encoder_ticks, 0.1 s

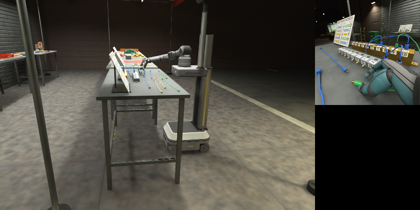R joints 78 104 83 70 -41 69 -29, 488 -131 848, -26 69 -67, 93 36 0, 14, tips 13 21 104, 13 58 105, 5 37 62. Torso joints 576. Base. Camera 682 2098 1203, -15 -94 -31, -99 16 2
2938,3231,2992,2843,1577,2830,1720,14,13,21,104,13,58,105,5,37,62,576,0,0,2048

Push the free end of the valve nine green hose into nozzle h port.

2937,3238,2968,2857,1582,2811,1705,14,13,21,104,12,59,105,5,37,62,576,0,0,2048
